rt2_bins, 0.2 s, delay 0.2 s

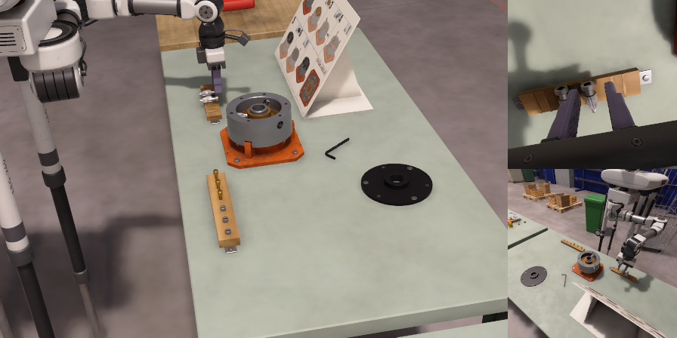R 559 330 66, 0 -1 -100, 18 -98 1, 31. Base. Camera 752 -1475 976, -5 83 -55, 100 2 -6

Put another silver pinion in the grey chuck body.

0 128 129 127 128 128 128 183 128 128 128
